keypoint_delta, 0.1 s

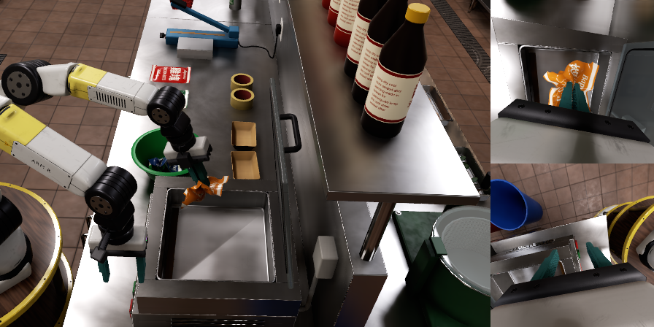R -195 927 638, 0 100 0, -100 0 -2, 65. L -39 936 947, 36 93 -2, 92 -36 -14, 5. Camera 1224, 5 67 74, 100 -8 0

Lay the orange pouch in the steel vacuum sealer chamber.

R500500500 L514510456504498493514496492
